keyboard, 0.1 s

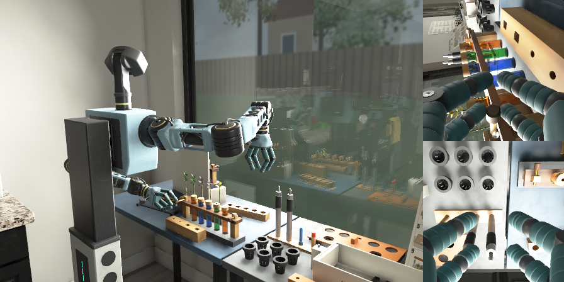R 182 333 1261, 0 100 0, -71 -1 71, 28, tips 18 -23 131, 19 22 131, -19 22 131, -19 -22 131. L -190 557 1479, 87 25 -44, -18 97 19, 2, tips 19 11 129, 19 -8 129, -19 -14 131, -19 14 131. Base. Camera 673, 0 18 98, 100 2 0

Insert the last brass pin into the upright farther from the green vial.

L> d4 w3
